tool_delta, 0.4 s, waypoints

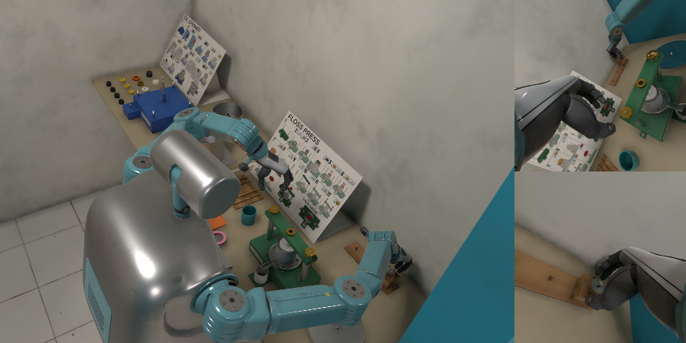R 554 1191 859, -1 100 0, 95 0 31, 44, tips 16 17 124, 23 76 125, 6 77 125. L 144 987 998, 0 100 0, -100 0 -7, 44, tips 16 -17 124, 24 -76 126, 6 -76 125. Base. Camera 1264, 7 68 73, 100 -10 0

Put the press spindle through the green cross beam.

R500500505499499501496t500503500i500497500m500498500 L500500500500500500501i500500500 B500500500
